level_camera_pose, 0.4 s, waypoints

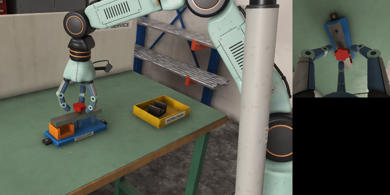R -159 441 861, 0 100 0, -2 0 -100, 54, tips 0 -35 146, 31 18 146, -30 18 146. Base. Camera 536, 4 42 91, 99 -11 0
R460610465500600500498500400054t500500500i500500500m500500500 B500500500

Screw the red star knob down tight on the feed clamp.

R460610465500600500571500429031t500512500i490495500m510494500
